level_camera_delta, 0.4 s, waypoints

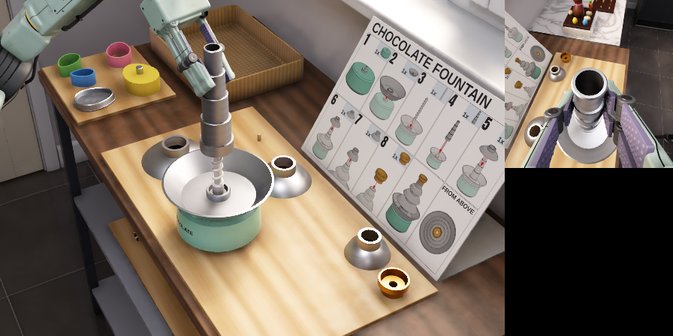R -60 587 972, 48 70 -53, -74 0 -67, 34. Base. Camera 1767, 0 62 79, 100 0 0

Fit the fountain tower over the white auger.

R500568500500500500467
